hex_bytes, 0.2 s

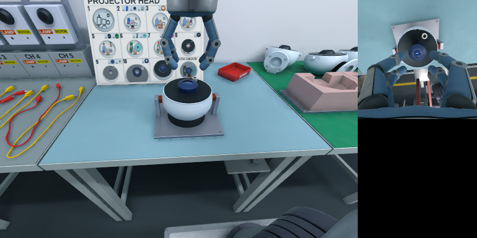R 24 132 346, 0 100 0, 100 0 -4, 50, tips 19 -33 147, 18 33 146, -18 32 146, -18 -33 146. Base. Head -4 43. Camera 1071, 0 68 73, 100 0 0

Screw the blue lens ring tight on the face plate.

7FF80070A8008008009A5800800800800800800800800800800800800800800800800800
